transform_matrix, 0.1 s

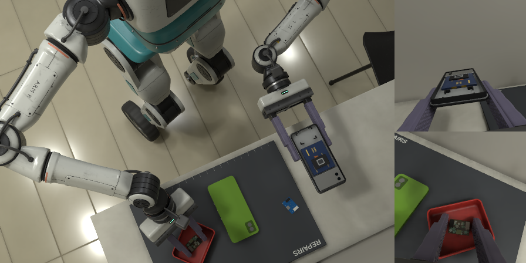R 534 -387 31, 58 1 -82, 3 -100 0, 43. L 566 -25 110, 95 -32 -1, -32 -95 0, 76. Camera 553 -395 1218, -18 17 -97, 68 73 0
right matrix: 0.817 0.026 0.575 0.534 0.023 -1.000 0.014 -0.387 0.576 0.002 -0.818 0.031; gripper: 0.043
left matrix: 0.007 -0.319 0.948 0.566 -0.006 -0.948 -0.319 -0.025 1.000 -0.004 -0.009 0.110; gripper: 0.076

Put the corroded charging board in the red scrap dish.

right matrix: 0.816 0.026 0.577 0.534 0.022 -1.000 0.014 -0.387 0.577 0.001 -0.817 0.064
left matrix: 0.005 -0.319 0.948 0.566 -0.005 -0.948 -0.319 -0.025 1.000 -0.003 -0.006 0.111; gripper: 0.060
